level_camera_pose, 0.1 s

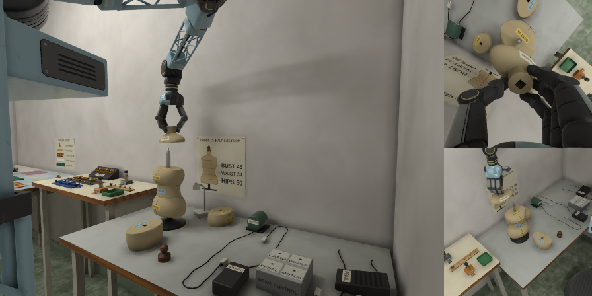R -241 -26 1136, -1 100 0, -100 -1 3, 38, tips 0 -28 175, 30 25 178, 0 33 179, -30 15 175. Camera 415, 0 6 100, 100 0 0
R440493534499600500400499503038t500500500i500500500m500500500r500500500

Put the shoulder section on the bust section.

R440493525497600500400497504023t500517495i500488497m500477493r500501501
